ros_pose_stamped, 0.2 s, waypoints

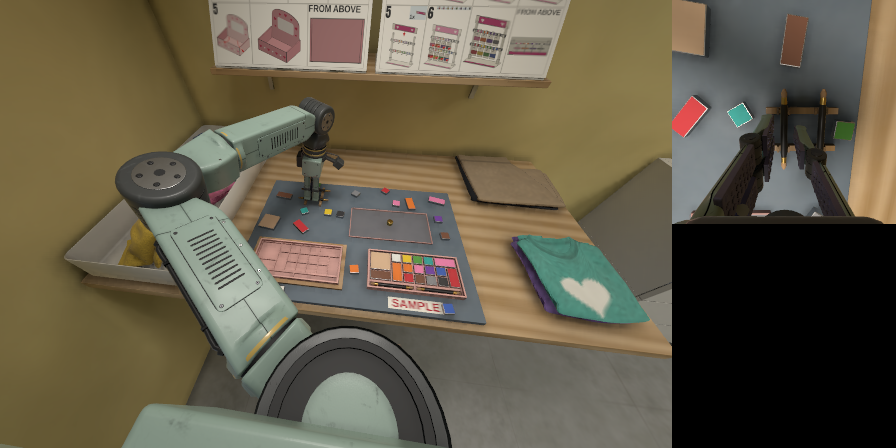R 770 156 857, 0 12 -99, 100 1 0, 21. Base. Camera 233 10 1344, 64 8 -76, 13 -99 0
pose: {position: {x: 0.7700, y: 0.1564, z: 0.8572}, orientation: {x: -0.703, y: -0.709, z: -0.042, w: 0.041}}
gripper: {position: 0.0214}
base: {forward: 0.0000, left: 0.0000, turn_left: 0.000}

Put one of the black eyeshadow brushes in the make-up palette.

pose: {position: {x: 0.7710, y: 0.1565, z: 0.8482}, orientation: {x: -0.703, y: -0.709, z: -0.042, w: 0.041}}
gripper: {position: 0.0140}
base: {forward: -0.0002, left: 0.0002, turn_left: 0.000}
